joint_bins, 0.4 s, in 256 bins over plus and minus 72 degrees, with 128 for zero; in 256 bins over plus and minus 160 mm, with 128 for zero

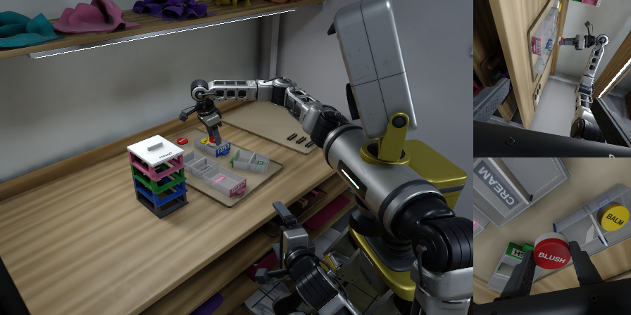R joints 105 88 -103 81 -96 106 -22, 311 -588 97, -24 -7 -97, 25 -97 1, 46. L joints 4 20 -21 139 -99 69 -128, 265 -27 146, 0 -99 -17, 0 -17 99, 110. Torso joints 331. Base. Camera 521 558 738, -21 -82 -53, -97 24 1

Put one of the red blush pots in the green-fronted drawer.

136 156 129 158 139 136 196 102 128 128 128 128 128 128 129 255 127 128 128 128
